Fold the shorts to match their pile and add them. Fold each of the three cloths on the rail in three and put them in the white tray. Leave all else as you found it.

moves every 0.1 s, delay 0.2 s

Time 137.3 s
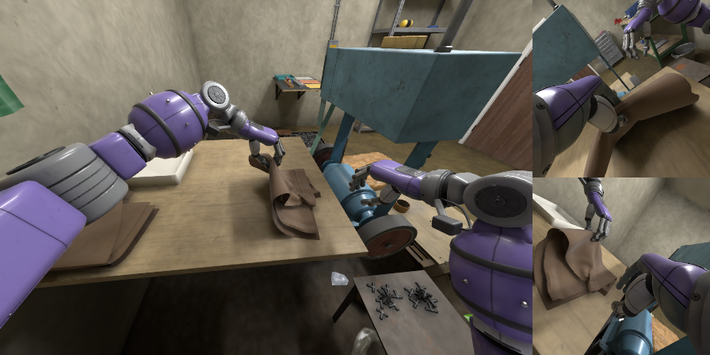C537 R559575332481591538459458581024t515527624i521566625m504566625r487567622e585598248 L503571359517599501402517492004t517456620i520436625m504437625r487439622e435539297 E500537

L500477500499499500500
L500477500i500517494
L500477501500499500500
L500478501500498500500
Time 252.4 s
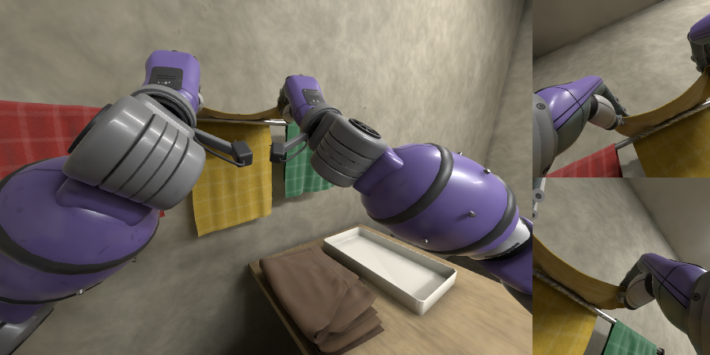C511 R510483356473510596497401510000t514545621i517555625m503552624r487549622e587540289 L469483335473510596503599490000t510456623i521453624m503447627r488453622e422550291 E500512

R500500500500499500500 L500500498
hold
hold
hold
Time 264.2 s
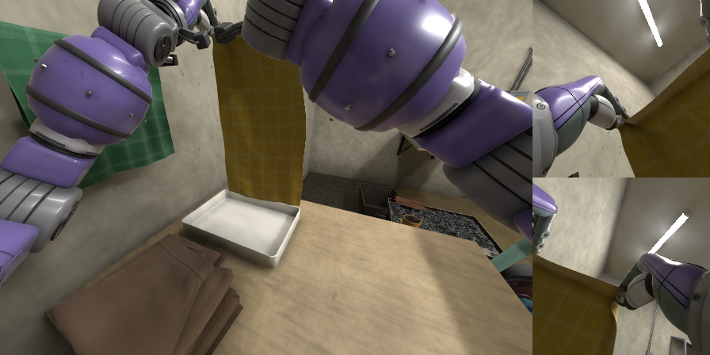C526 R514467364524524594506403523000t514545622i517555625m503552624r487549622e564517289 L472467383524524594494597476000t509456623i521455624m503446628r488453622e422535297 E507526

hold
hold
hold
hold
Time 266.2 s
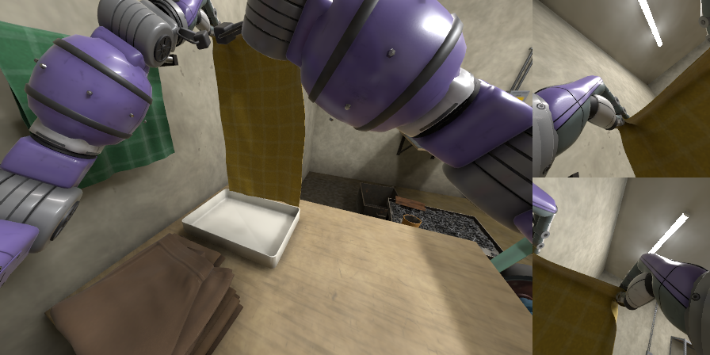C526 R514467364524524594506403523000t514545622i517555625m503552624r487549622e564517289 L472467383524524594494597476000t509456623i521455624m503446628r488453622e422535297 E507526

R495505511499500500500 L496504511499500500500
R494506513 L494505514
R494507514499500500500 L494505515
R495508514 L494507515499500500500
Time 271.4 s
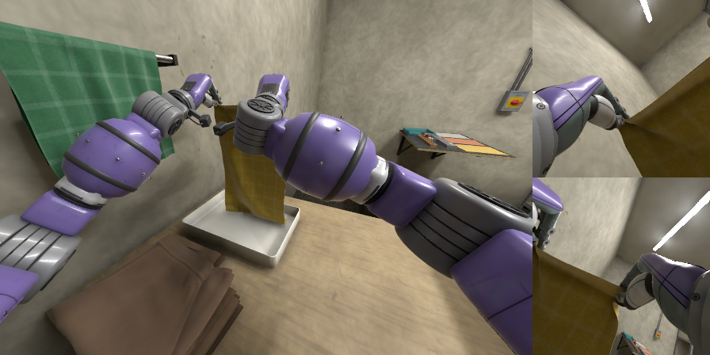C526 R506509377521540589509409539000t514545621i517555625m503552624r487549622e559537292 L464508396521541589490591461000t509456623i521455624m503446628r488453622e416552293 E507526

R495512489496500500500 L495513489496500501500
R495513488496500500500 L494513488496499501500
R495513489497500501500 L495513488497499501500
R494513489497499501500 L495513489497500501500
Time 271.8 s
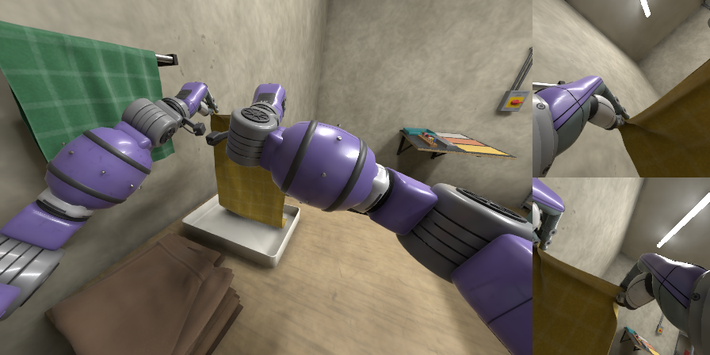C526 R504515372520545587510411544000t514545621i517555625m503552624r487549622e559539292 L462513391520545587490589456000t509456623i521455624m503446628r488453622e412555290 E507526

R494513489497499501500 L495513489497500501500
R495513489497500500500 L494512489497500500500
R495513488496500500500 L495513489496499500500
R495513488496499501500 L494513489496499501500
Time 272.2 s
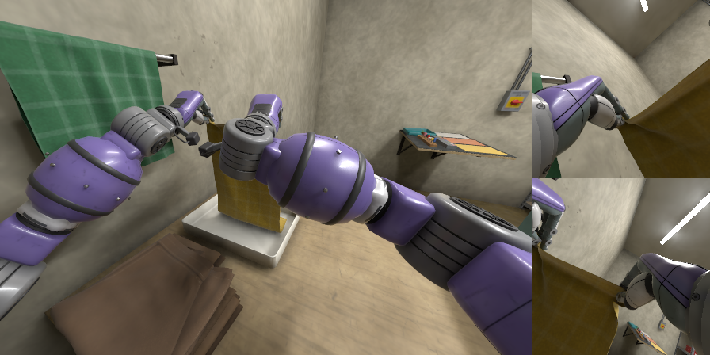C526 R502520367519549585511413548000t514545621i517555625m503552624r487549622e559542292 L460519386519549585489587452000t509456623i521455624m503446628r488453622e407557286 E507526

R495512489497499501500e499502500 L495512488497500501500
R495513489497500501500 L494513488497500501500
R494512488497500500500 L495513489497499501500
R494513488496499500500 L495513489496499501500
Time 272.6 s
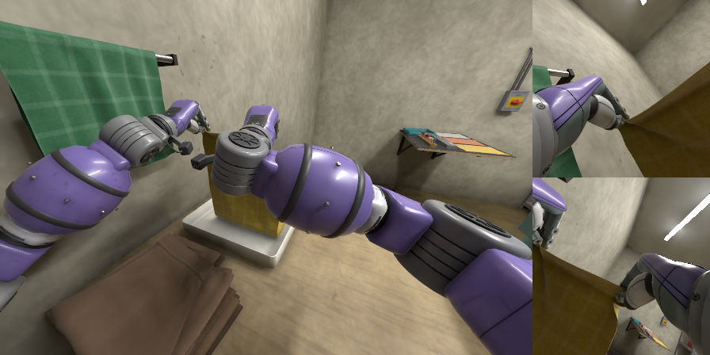C526 R499526362517553583511415552000t514545621i517555625m503552624r487549622e559545292 L457525381518553583489585448000t509456623i521455624m503446628r488453622e403559281 E507526

R494513488496499501500 L495512488
R495513488496500501500 L494512488497500501500
R494512488497500501500 L494513488496500501500e488497488
R494512489497500500500 L495512489496499500500e489497489
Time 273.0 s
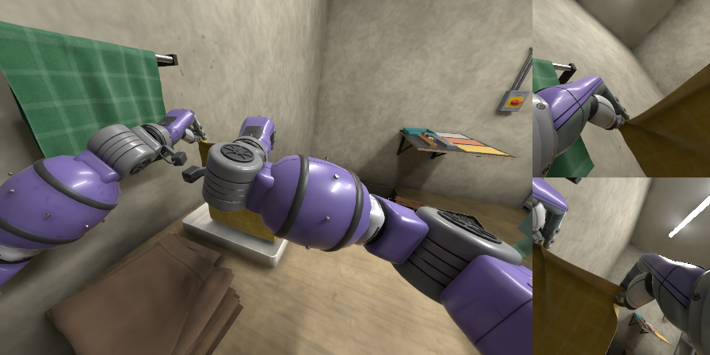C526 R497532356516557581511418556000t514546621i517555625m503552624r487549622e558547292 L455530376516557581489582445000t509456623i521455624m503446628r488453622e399561277 E507526

R495511490497500500500 L495511490497499500500
R497509492497500501500 L496509492498500501500
R497506494 L497506494498500501500
R498504497499500500500 L499504497
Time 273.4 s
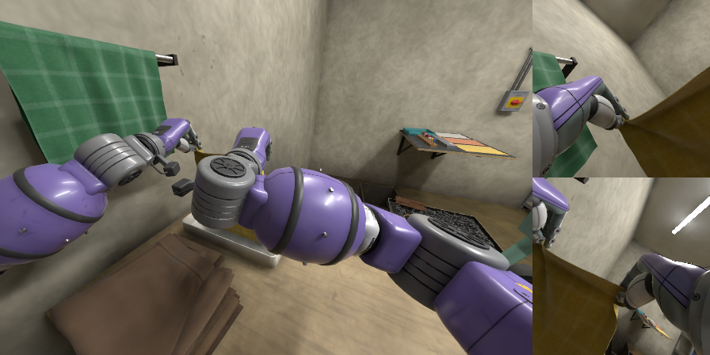C526 R495537352516560578511420559000t514546621i517555625m503552624r487549622e557550291 L453535371515561578489580441000t509456623i521455624m503446628r488453622e395560272 E507526

hold
R500500500
hold
hold
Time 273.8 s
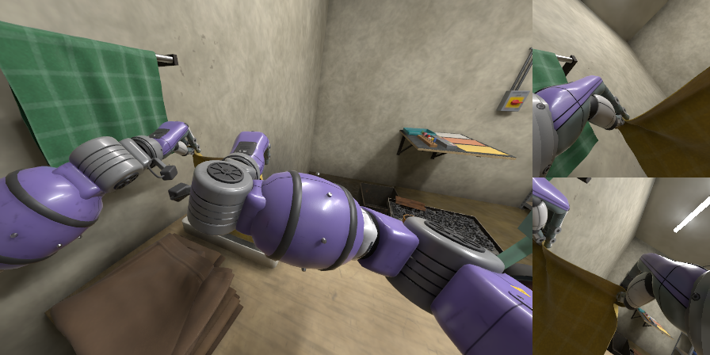C526 R494538350515562577512421560000t514546621i517555625m503553624r487549622e556551291 L452537370515562577488579439000t509455623i521455624m503446628r488453622e393560271 E507526

hold
hold
hold
hold
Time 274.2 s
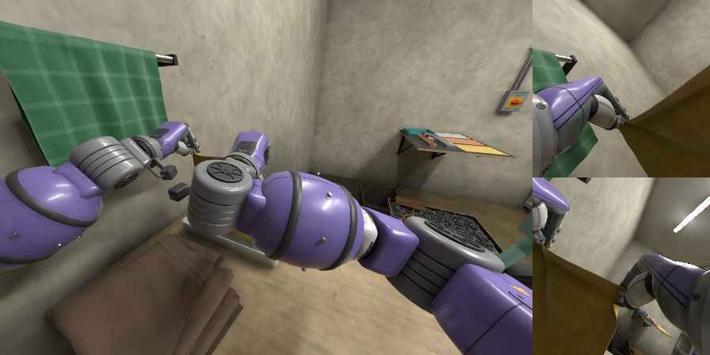C526 R494538350515562577512421560000t514546621i517555625m503553624r487549622e556551291 L452537370515562577488579439000t509455623i521455624m503446628r488453622e393560271 E507526

hold
hold
hold
hold
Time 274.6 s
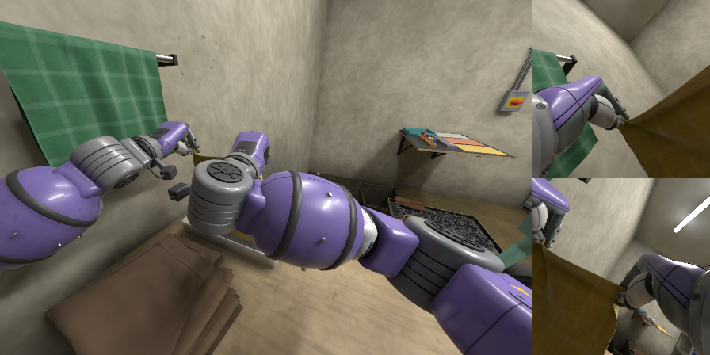C526 R494538350515562577512421560000t514546621i517555625m503553624r487549622e556551291 L452537370515562577488579439000t509455623i521455624m503446628r488453622e393560271 E507526

hold
R500499500 L500499500
R501496502501500500500 L501496502501500500500
R502493505 L502493505
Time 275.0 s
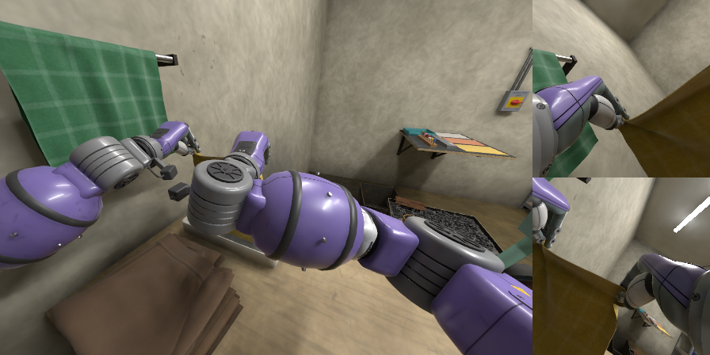C526 R494538350515562577512421560000t514546621i517555625m503553624r487549622e556551291 L452537370515562577488579439000t509455623i521455624m503446628r488453622e393560271 E507526

R504489509502500499500 L504489508502501499500
R505485511503501499500e504489501 L505485510503501499500
R506483512504501499500 L506483512504501499500
R506482512504501499500 L506482513504501499500
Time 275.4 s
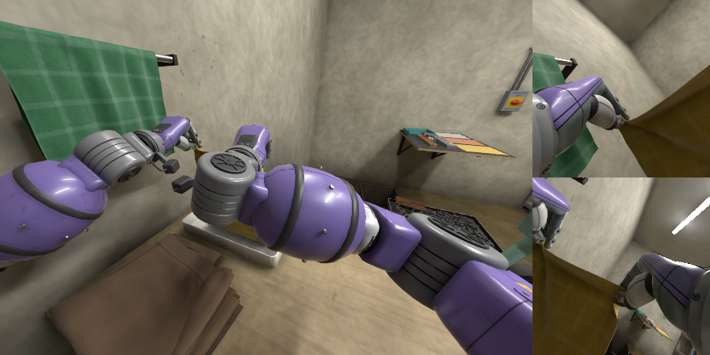C526 R495534353516560579511420559000t514546621i517555625m503553624r487549622e557550291 L453533372516560579488580441000t509456623i521455624m503446628r488453622e395560273 E507526

R506483513503501500500 L506483513504501499500
R506481513504501500500 L506482513504501499500
R506483513504500499500 L506483513504501499500
R507483513504501499500 L506482513504501499500
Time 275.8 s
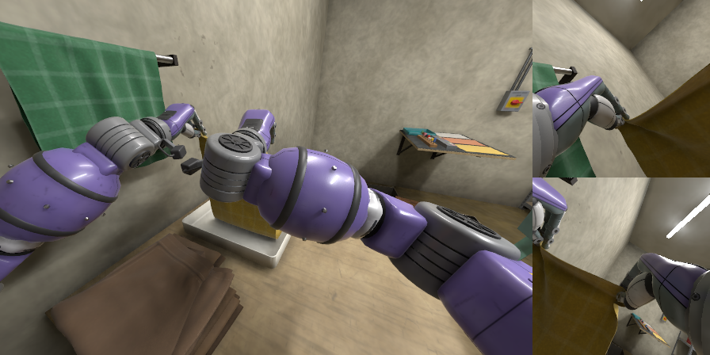C526 R498527359518555581512417554000t514546621i517555625m503552624r487549622e557546292 L456526378517555582489583446000t509456623i521455624m503446628r488453622e400559278 E507526

R507483513504501499500e501489501 L506483513504500499500
R506482513504501499500e501487501 L506483513504500499500
R506482514504501499500 L507483513504501499500
R506483513504500499500 L507482513504501499500
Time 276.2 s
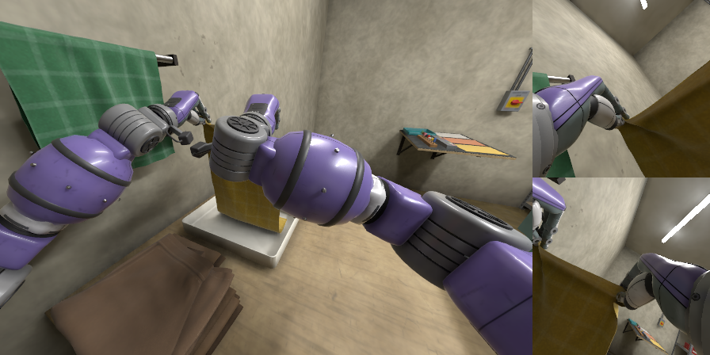C526 R501519364520550584511413549000t514546621i517555625m503552624r487549622e558542292 L459518384519550584489586451000t509456623i521455624m503446628r488453622e405557284 E507526

R506483513504500499500 L506483514504501499500
R507484513503501500500 L506483514504501499500
R506482514504501500500 L506482513504501499500
R506481513504500499500 L506481513504500499500
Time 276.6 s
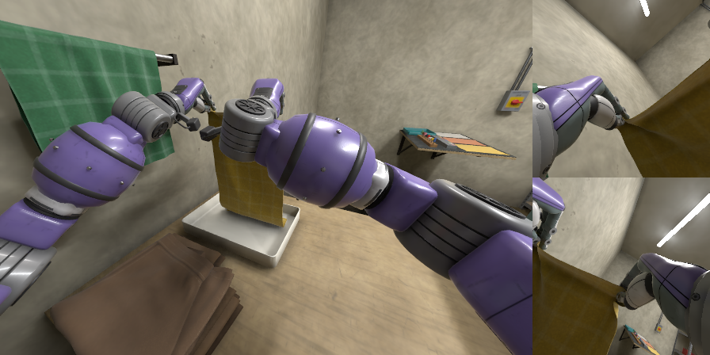C526 R503511370521545587510411544000t514546621i517555625m503552624r487549622e558537292 L461510390521545587490589456000t509456623i521455624m503446628r488453622e410554289 E507526

R507480513504500499500 L507480513504500499500
R507480513504500499500 L507480513504500499500
R506480514504500499500e499488499 L506480514504500499500
R507483515504500499500e499490499 L506483515504500499500
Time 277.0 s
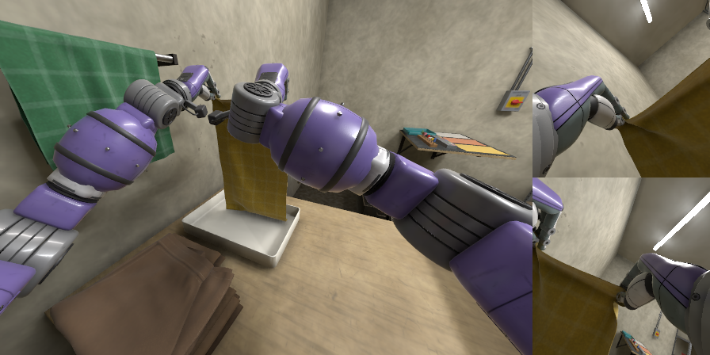C526 R506503376522541589510409539000t514546621i517555625m503552624r487549622e557534292 L464501396522540589490592461000t509456623i521455624m503446628r488453622e416550293 E507526

R507489515504500499500e500492499 L507489515504500499500
R508494516503499499500e500496500 L508494516
R509497518 L508497518502499500500
R509498518501500500500 L509498518
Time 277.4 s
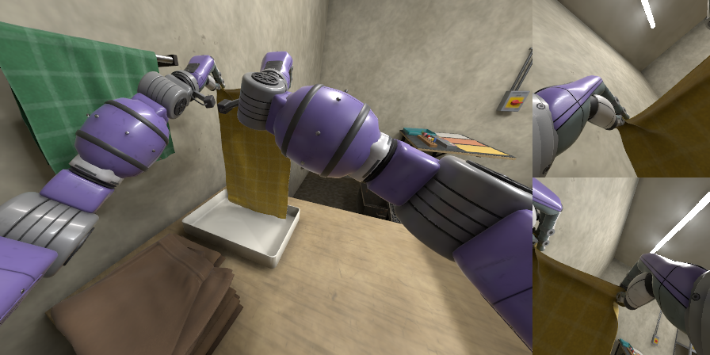C526 R509497383523535591508406534000t514545621i517555625m503552624r487549622e556530292 L467495402523535591492594466000t509456623i521455624m503446628r488453622e423545297 E507526

R507500515 L508500515
R505500511 L505500511
R503500506 L502500506
hold
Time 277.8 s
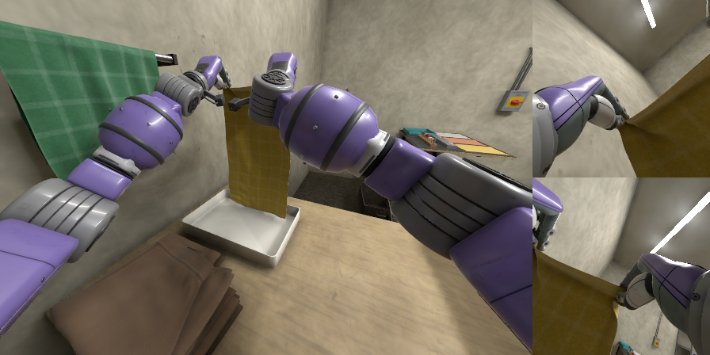C526 R512496390523535591508406534000t514545621i517555625m503552624r487549622e555529292 L470495409522534591492594467000t509456623i521455624m503446628r488453622e430541300 E507526

hold
hold
R500500500
hold
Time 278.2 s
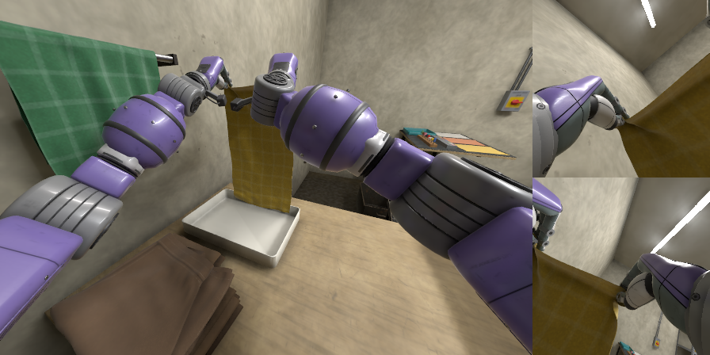C526 R513496391522534591508406533000t514545621i517555625m503552624r487549622e555529292 L471495410522534591492594467000t509456623i521455624m503446628r488453622e432541301 E507526

hold
hold
hold
hold
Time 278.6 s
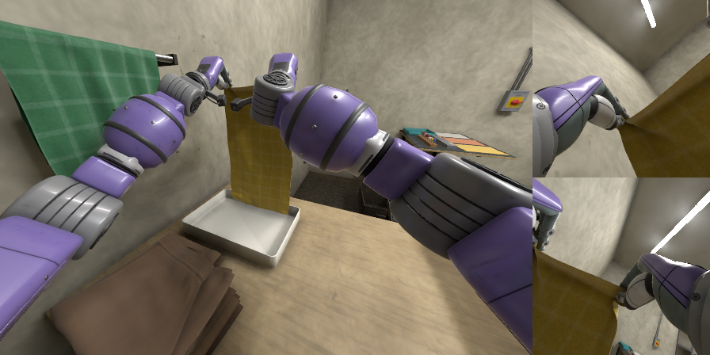C526 R513496391523534591508406533000t514545621i517555625m503552624r487549622e555529292 L471495410522534591492594467000t509456623i521455624m503446628r488453622e432541301 E507526

hold
hold
hold
hold
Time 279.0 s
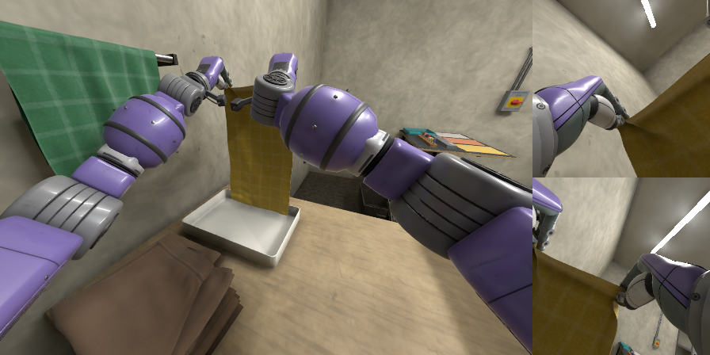C526 R513496391523534591508406533000t514545621i517555625m503552624r487549622e555529292 L471495410522534591492594467000t509456623i521455624m503446628r488453622e432541301 E507526

hold
hold
hold
hold
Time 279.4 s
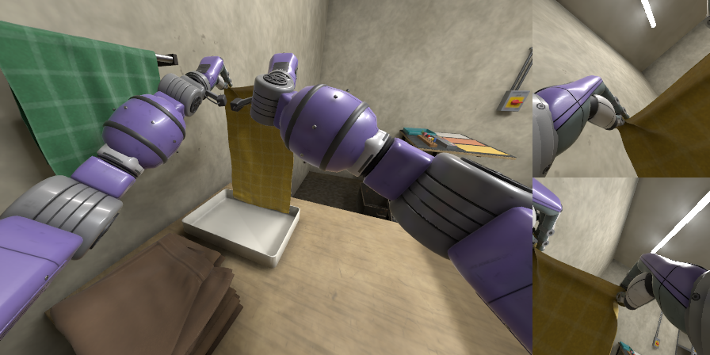C526 R513496391523534591508406533000t514545621i517555625m503552624r487549622e555529292 L471495410522534591492594467000t509456623i521455624m503446628r488453622e432541301 E507526

R499501497 L499501497
R497502493 L497502493499501500500
R495503489499500500500 L495503489
R493504486 L494504486499500500500
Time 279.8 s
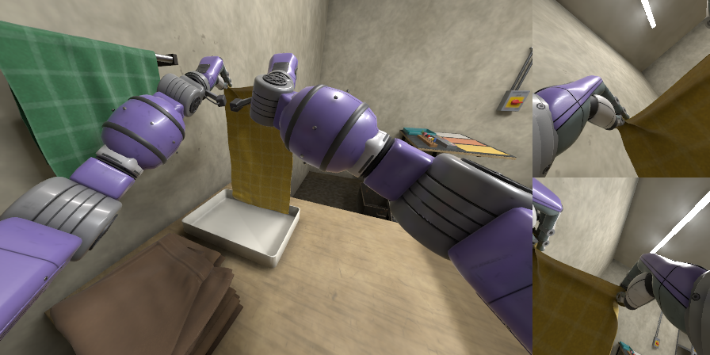C526 R513496390523534591508406533000t514545621i517555625m503552624r487549622e555529292 L470495409522534591492594467000t509456623i521455624m503446628r488453622e431541300 E507526

R492506485499500501500 L493506485499500500500e483509493
R492507485498500501500 L493507485498500500500
R493506485 L492507485498500501500
R493507485498500500500e503501500 L493507485498500501500
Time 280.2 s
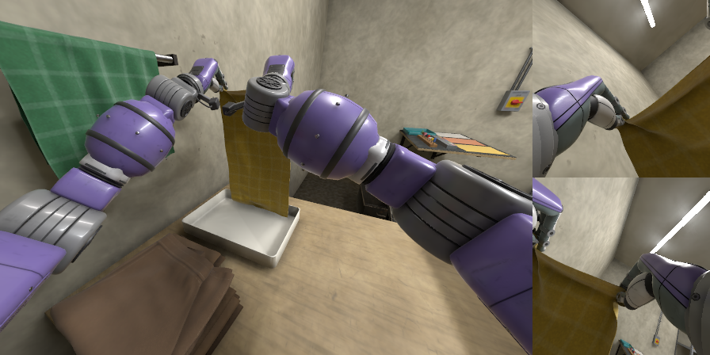C526 R510499384522536591509407535000t514545621i517555625m503552624r487549622e556531292 L468497403522536591492593465000t509456623i521455624m503446628r488453622e425545298 E507526

R493508485497500501500 L493507485498500501500
R493509485497500501500 L493509485497500501500
R493509486497500501500 L493509486497501500500
R494510486497501500500 L493510486496501500500
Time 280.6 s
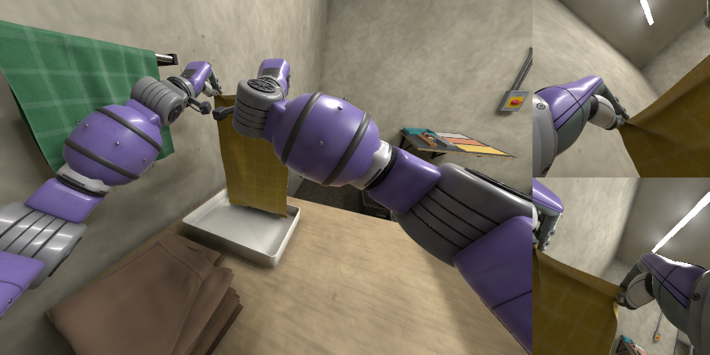C526 R507502377522539589509408538000t514546621i517555625m503552624r487549622e557532292 L465500397521539590490592462000t509456623i521455624m503446628r488453622e419548295 E507526

R494510486497501500500 L494510486496500501500
R493511486496500501500 L494512486497500501500
R493512487496500501500 L494512487497500501500
R494512488497500501500e500503500 L494512488497500501500
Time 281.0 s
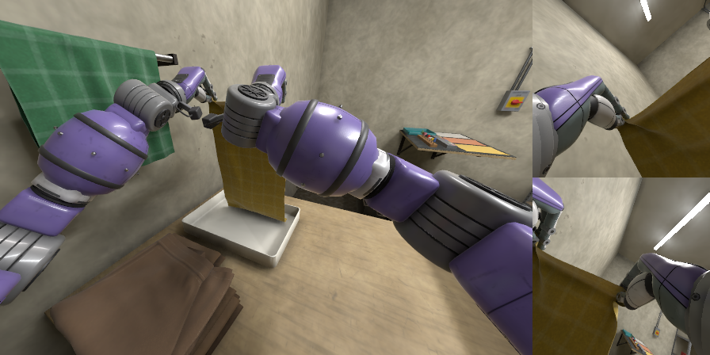C526 R504506371522543588510410542000t514546621i517555625m503552624r487549622e557535292 L462505391521544587490590458000t509456623i521455624m503446628r488453622e413550291 E507526

R495512488497499501500 L494511488497499501500
R495512488497499501500 L494513488496499501500
R495513488496499501500 L495513489496499501500
R494514489496499500500 L495514489497499500500
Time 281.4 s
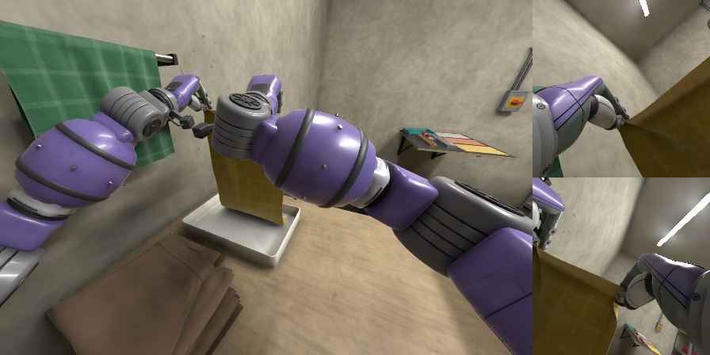C526 R501512366520547586511412546000t514546621i517555625m503552624r487549622e557537292 L459510385520547586489588454000t509456623i521455624m503446628r488453622e408553287 E507526

R495514490497499500500 L495514489497499500500e489502490
R495514490497499501500 L495515490497499501500
R496515490497499501500 L495515490497499501500
R496516491497499501500 L496515491496499501500
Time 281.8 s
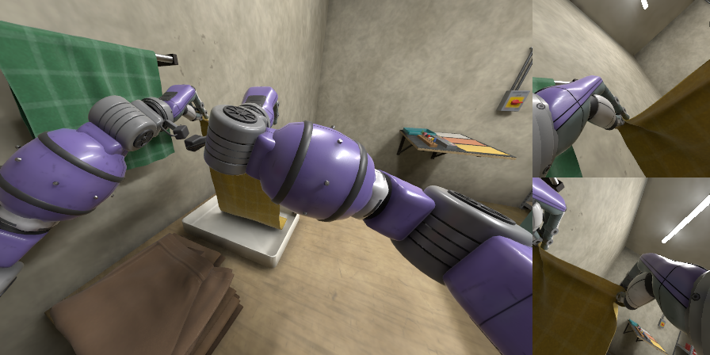C526 R499518361518551584511414550000t514546621i517555625m503552624r487549622e557540292 L457516380518551584489586450000t509456623i521455624m503446628r488453622e403555283 E507526

R496516491497500500500 L496515491m502514492
R496515491497500500500e499504500 L496516492497500501500
R496515492497500501500 L496516492497500501500
R496516492497500501500 L496516492497499500500
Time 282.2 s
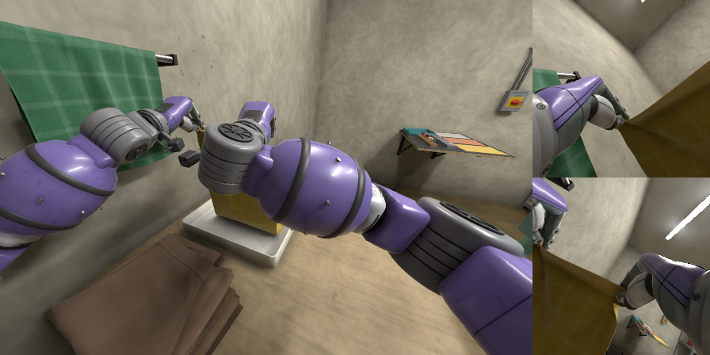C526 R497525357517555582511417554000t514546621i517555625m503552624r487549622e557544292 L455523376517555582489583446000t509455623i521455624m502446628r488453622e399557279 E507526

R496517493497499500500 L497516493497499500500
R497517493497499500500 L497517494497500501500
R498516494497500501500 L497516494497500501500
R497515495497500501500 L497515494
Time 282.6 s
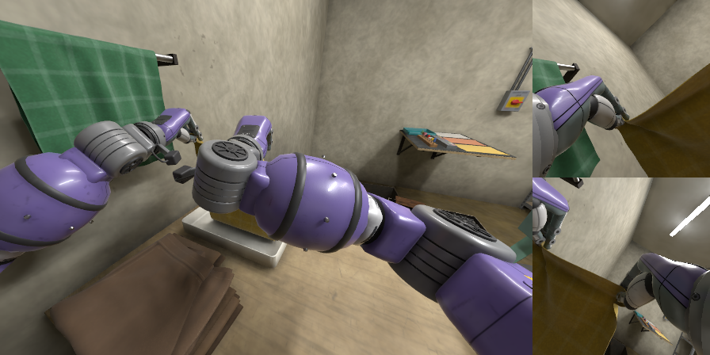C526 R496532353516559580511419558000t514546621i517555625m503552624r487549622e557547292 L454530373516559579489581442000t509455623i521455624m502447627r488453622e396558275 E507526

R497513496 L498513495498499500500
R498509496499500500500 L499510497
R500505498499500500500e501499500 L500505499
hold
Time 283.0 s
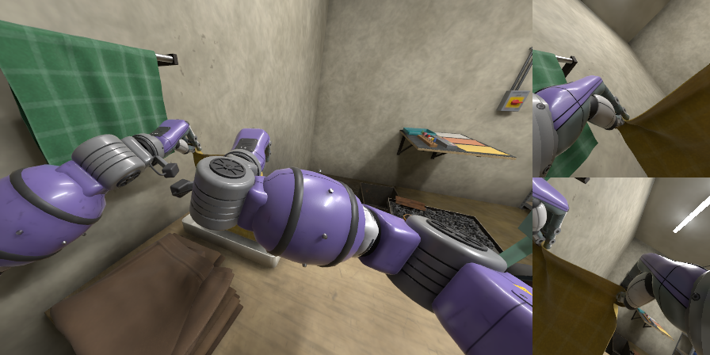C526 R495537351515561578512421560000t514546621i517555625m503552624r487549622e557551291 L453536371515561578489579440000t509455623i521455624m502447627r488453622e394560272 E507526

hold
hold
R500500500
hold
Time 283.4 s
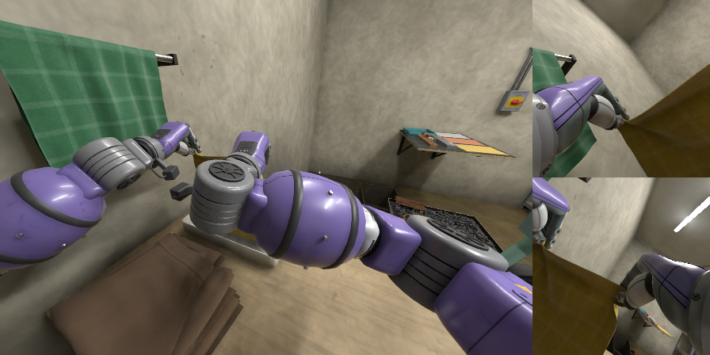C526 R494538351515562577512421560000t514546621i517555625m503552624r487549622e557550291 L452537370515561578489579440000t509455623i521455624m502447627r488453622e394561271 E507526

hold
hold
R502500503 L501500503
R503500507 L503500507
R505501512 L506501511
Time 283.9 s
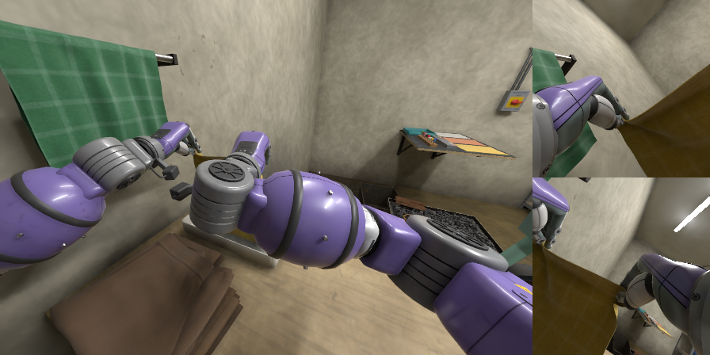C526 R494538351515562577512421560000t514546621i517555625m503552624r487549622e557550291 L452537370515561578489579440000t509455623i521455624m502447627r488453622e394561271 E507526

R506502514 L506502514
R507503515 L507502515
R507503515499500500500 L507503515499501501500
R507504514 L507505514498501501500e508497509
